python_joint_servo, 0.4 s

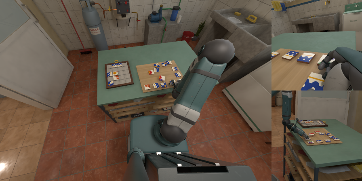R joints 28 40 141 -61 64, 498 -191 30, 74 22 -64, 28 -96 0, 32, tips 16 14 109, 16 80 110, 6 44 74. Torso joints 608. Base. Camera 7 172 723, 50 -1 -87, -2 -100 0
arm.servo_j([0.489, 0.698, 2.467, -1.061, 1.112])
arm.gripper.move(0.032)
arm.move_thumb(0.016, 0.014, 0.109)
arm.move_index(0.016, 0.080, 0.110)
arm.move_middle(0.006, 0.044, 0.074)
torso.move(0.608)
base.move(0.000, 0.000, 0.000)

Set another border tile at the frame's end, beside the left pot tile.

arm.servo_j([0.484, 0.763, 2.439, -1.106, 1.118])
arm.gripper.move(0.033)
